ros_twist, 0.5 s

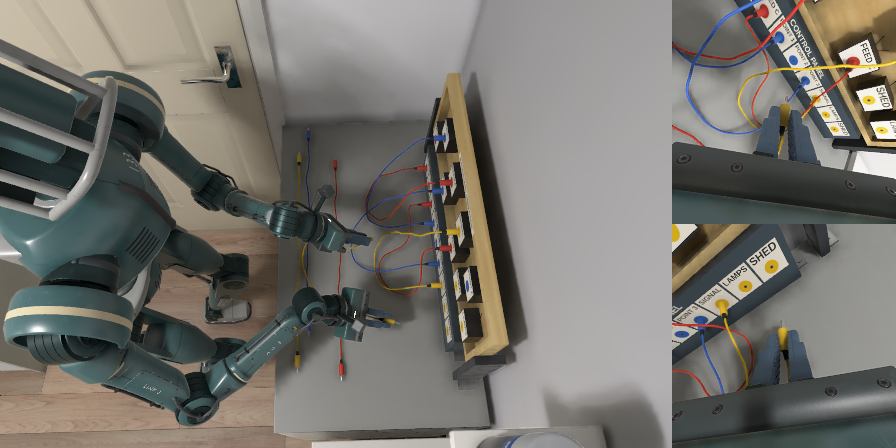R 584 -139 77, 80 -2 -60, -22 -94 -26, 11. L 540 35 155, 79 4 -61, 44 -73 52, 11. Base. Camera 492 -411 1173, -1 43 -90, 100 -3 -3

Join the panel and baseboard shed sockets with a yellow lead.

right_twist: {linear: {x: 0.107, y: -0.043, z: -0.022}, angular: {x: 0.14, y: -0.06, z: 0.34}}
right_gripper: {position: 0.001}
left_twist: {linear: {x: 0.082, y: -0.193, z: 0.032}, angular: {x: -0.28, y: -0.21, z: -0.50}}
left_gripper: {position: 0.000}
cmd_vel: {linear: {x: 0.000, y: 0.000}, angular: {z: 0.000}}
